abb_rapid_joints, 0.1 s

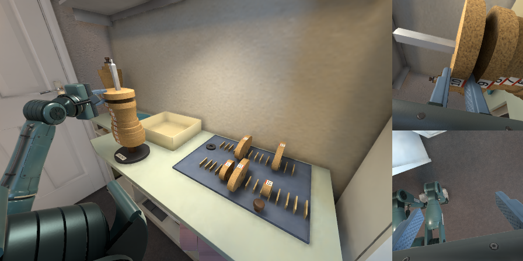R joints 0 106 30 121 -60 106 -141, 300 -358 222, 0 0 -100, 0 -100 0, 110. L joints 146 133 -91 114 60 -51 -88, 273 703 308, 83 56 0, 0 0 -100, 21. Torso joints 250. Base. Head 42 26. Camera 97 62 429, 67 60 -44, 67 -74 0
T_ROB_R: MoveAbsJ [0.1,105.9,29.5,120.6,-60.3,105.8,-141.0], vmax, fine, tool0;
T_ROB_R: g_MoveTo 110.0;
T_ROB_L: MoveAbsJ [146.4,132.7,-91.3,113.7,60.2,-51.2,-87.5], vmax, fine, tool0;
T_ROB_L: g_MoveTo 21.3;
Set_torso [249.7];
Set_base [0.0,0.0,0.0];
Set_head [42.0,26.0];

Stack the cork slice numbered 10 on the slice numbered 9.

T_ROB_R: MoveAbsJ [0.0,106.0,29.5,120.5,-60.3,105.7,-141.0], vmax, fine, tool0;
T_ROB_L: MoveAbsJ [146.4,132.4,-91.5,113.5,60.0,-51.2,-87.4], vmax, fine, tool0;
T_ROB_L: g_MoveTo 16.3;
Set_head [41.9,26.0];
